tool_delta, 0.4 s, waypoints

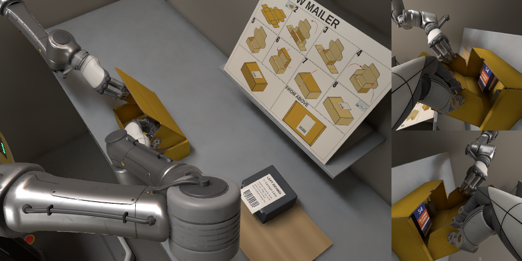R -140 823 574, 44 69 57, -63 -21 74, 0, tips 15 30 133, 22 45 132, 6 46 133, -11 51 131. L -240 819 742, 71 69 15, -39 21 90, 0, tips 17 -43 133, 24 -58 135, 6 -58 134, -11 -55 132. Base. Camera 1772, -1 81 58, 100 2 0

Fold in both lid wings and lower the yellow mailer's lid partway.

R526489506498475494499t499509498i499496497m500499500r500500500 L528509506502474507500t502488496i498510496m500501500r500501499 B500500500
